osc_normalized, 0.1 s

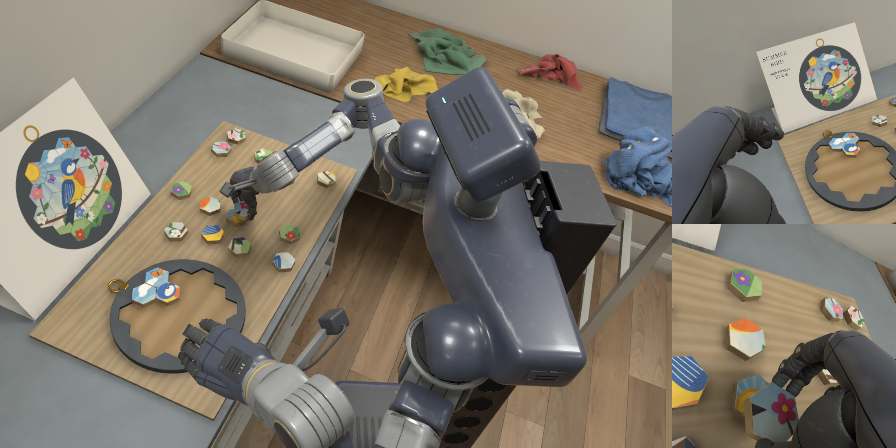R 413 -354 73, 0 0 -100, 52 -85 0, 44, tips 15 15 124, 24 74 125, 6 74 125, -10 41 58, -22 41 52. L 377 216 384, -2 -50 -87, -89 41 -21, 96, tips 15 12 123, 21 -106 124, 4 -106 125, -13 -107 122, -28 -104 102. Base. Camera 345 646 1122, -11 -67 -73, -99 2 13

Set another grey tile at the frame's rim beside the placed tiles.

[0.096, 0.144, 0.001, 0.005, -0.002, 0.018, 0.39, 0.000, 0.000, 0.000, 0.000, 0.000, 0.000, 0.000, 0.000, 0.000, 0.000, 0.000, 0.000, 0.000, 0.000, 0.000, 0.000, 0.000, 0.000, 0.000, 0.000, 0.000, -1.00, 0.000, 0.000, 0.000, 0.000, 0.000, 0.000, 0.000, 0.000, 0.000, 0.000, 0.000, 0.000, 0.000, 0.000, 0.000, 0.000, 0.000, 0.000]
